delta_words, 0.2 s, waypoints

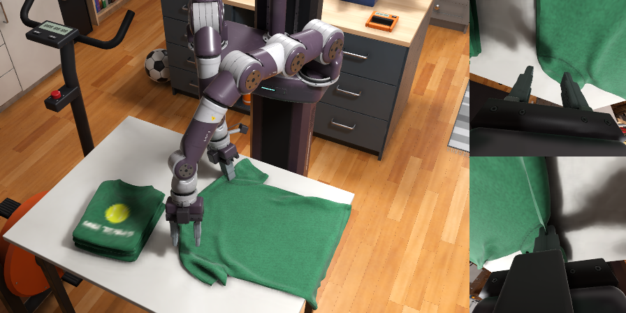R -34 1162 1130, 22 97 -14, -65 25 72, 3. L -147 1115 841, -1 94 -34, 100 0 -4, 50. Base. Camera 1984, -1 69 72, 100 1 0

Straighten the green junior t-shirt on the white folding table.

R left 2 up 2 away 4 tipnear 5 tipright 9 close 3 L left 5 down 30 away 5 cw 1 B501501500
